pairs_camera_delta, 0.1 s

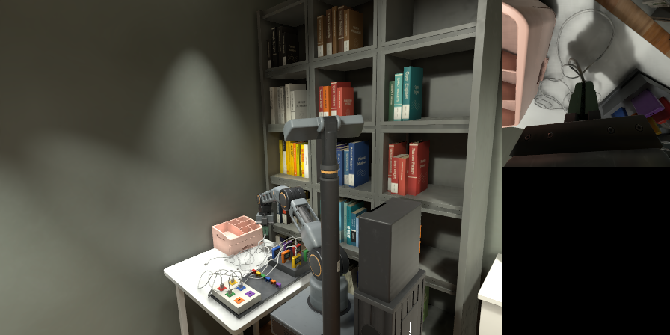R 83 361 1600, 5 99 11, 98 -3 -19, 3. Base. Camera 762, -6 -98 -18

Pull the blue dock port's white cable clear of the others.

position x=+0 y=+0 z=+0 grip=-3 | base forward=+0 left=+0 turn_left=+0.0
